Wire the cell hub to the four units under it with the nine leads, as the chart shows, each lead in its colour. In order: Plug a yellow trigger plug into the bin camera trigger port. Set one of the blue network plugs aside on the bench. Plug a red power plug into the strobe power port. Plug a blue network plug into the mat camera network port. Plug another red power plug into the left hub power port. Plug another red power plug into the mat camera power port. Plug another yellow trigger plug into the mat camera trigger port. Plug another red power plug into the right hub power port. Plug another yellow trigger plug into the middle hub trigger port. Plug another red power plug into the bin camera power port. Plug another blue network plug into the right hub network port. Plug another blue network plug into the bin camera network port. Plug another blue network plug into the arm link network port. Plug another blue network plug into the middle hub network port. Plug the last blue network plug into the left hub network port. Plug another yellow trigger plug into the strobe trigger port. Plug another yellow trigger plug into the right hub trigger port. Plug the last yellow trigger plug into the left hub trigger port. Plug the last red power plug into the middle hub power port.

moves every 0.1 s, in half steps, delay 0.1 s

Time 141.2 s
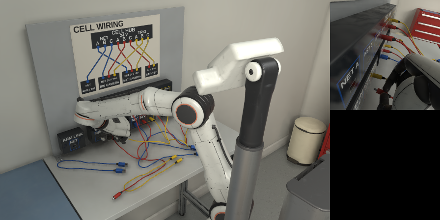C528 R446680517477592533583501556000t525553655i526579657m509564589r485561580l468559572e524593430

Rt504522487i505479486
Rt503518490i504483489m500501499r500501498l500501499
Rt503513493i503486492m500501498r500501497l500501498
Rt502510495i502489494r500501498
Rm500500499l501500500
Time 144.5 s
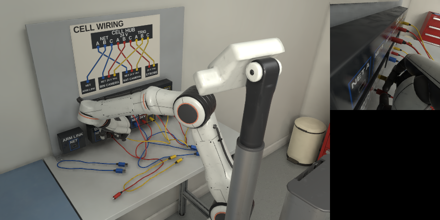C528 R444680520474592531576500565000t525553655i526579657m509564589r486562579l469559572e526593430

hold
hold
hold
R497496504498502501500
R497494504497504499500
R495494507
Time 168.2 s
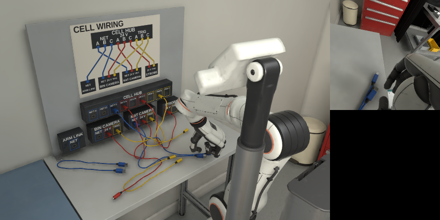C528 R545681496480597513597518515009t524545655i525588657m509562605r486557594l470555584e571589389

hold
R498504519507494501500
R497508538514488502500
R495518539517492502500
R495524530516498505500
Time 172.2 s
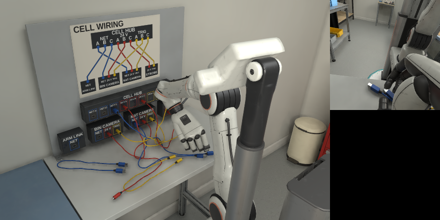C528 R546683509539591512530500405009t524545655i525588656m509562605r486557594l470555584e545592444

R502500499502508499500
hold
hold
hold
hold
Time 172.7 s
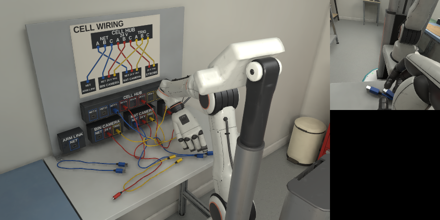C528 R546683509541591510523500403009t524545655i525588656m509562605r486557594l470555584e545592445

R501498497
hold
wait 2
R531512495500502500500
R555524494500504500500
R545526495
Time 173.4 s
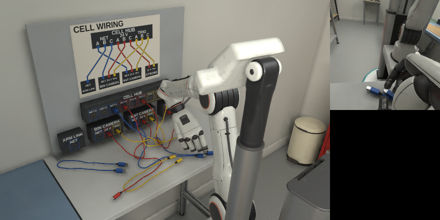C528 R551685508541591509522500402009t524545655i525588656m509562605r486557594l470555584e547591445

R514520497
R502514499
R499508503
R500502504
R500500504
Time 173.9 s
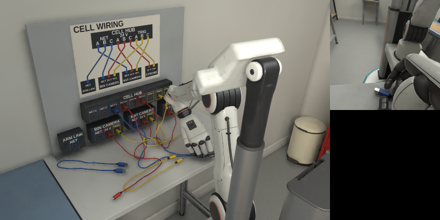C528 R554690509541591509521500402009t524545655i525588656m509562605r486557594l470555584e547592446

R498496505
R497492508
R498492510
R497494513
R498496514
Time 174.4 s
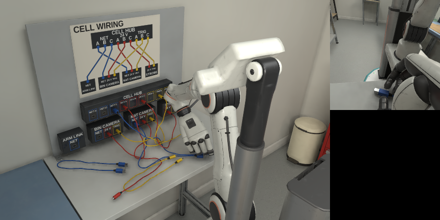C528 R553689511541591509521500402009t524545655i525588656m509562605r486557594l470555584e547592447

R497498513
R498502510
R498504510
hold
hold
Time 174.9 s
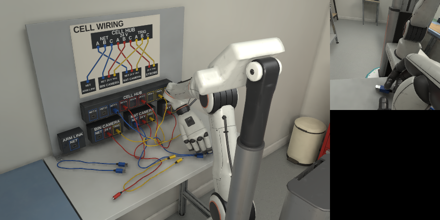C528 R553689514541591509521500402009t524545655i525588656m509562605r486557594l470555584e546594450

hold
Ri500500501
R502498490500494500500
R504494473500484500500
R503500467500484500500
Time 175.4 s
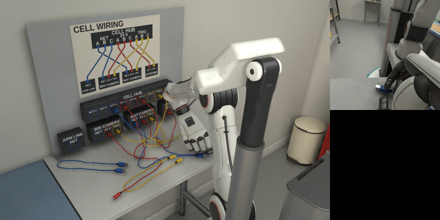C528 R553688512541591511527500404009t524545655i525588657m509562605r486557594l470555584e546592447

R502514477
R500522491500498500500
R501520497
R501512497
hold
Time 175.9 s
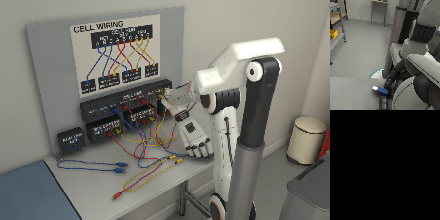C528 R553692509540591513530500405009t524545654i525588657m509562605r486557594l470555584e546592445

hold
Rt500504500i500495500
hold
hold
Rt500503500i501495500
Rt499502501
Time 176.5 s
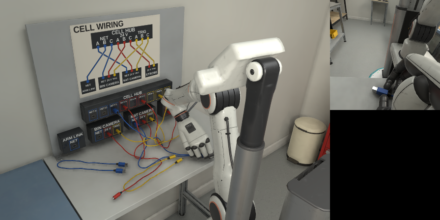C528 R553693509540591513530500405002t525549654i526583656m509562605r486557594l470555584e546592445

Rt499502501i500496501
Rt499500500i500499500r500500499
Rt500503498i501496497m500500497r500501496l500501497
Rt500507497i501493496m500499495r500500496l501500496
Rt500507497i501493496r500500496l501501496
R502498499t500508498i501492497m500500495r500500496l501501496
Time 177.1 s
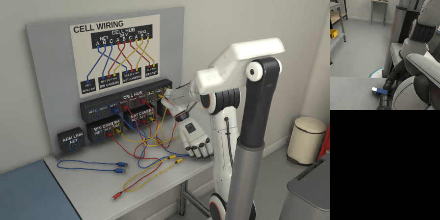C528 R553693509540591513530500405000t525550653i526580656m509562603r486557591l470556582e546592445

R502490499m500500495r500500496
R502478499t500507498i501494497r500501496l501501497
R500470500t501504499i501496498m500500496r500501496l500501497
R500464500t501503499i501497498m500500496r500501496l500501497
R500456500i501496498m500500496r499501496l500501497
